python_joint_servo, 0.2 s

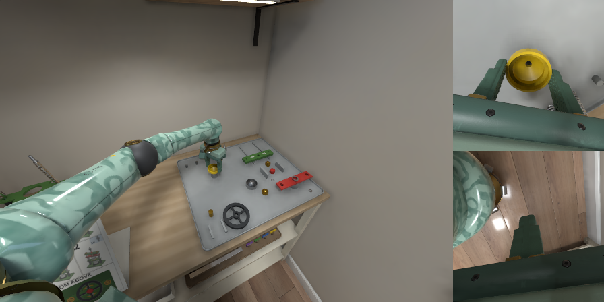R joints -7 13 -26 43 -2 -19 -3, 151 -289 466, 19 -5 -98, 66 -73 17, 0. L joints 78 24 -78 45 106 -98 35, 615 267 903, -1 -1 -100, 27 96 -1, 59. Torso joints 366. Base. Head 20 38. Camera 138 30 1416, 74 27 -62, 34 -94 0
right.servo_j([-0.128, 0.232, -0.455, 0.747, -0.030, -0.339, -0.045])
right.gripper.move(0.000)
left.servo_j([1.358, 0.415, -1.362, 0.783, 1.845, -1.717, 0.612])
left.gripper.move(0.059)
torso.move(0.366)
base.move(0.000, 0.000, 0.000)
head.move(0.348, 0.662)

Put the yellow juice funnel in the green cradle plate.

left.servo_j([1.387, 0.440, -1.356, 0.839, 1.877, -1.773, 0.663])
left.gripper.move(0.056)
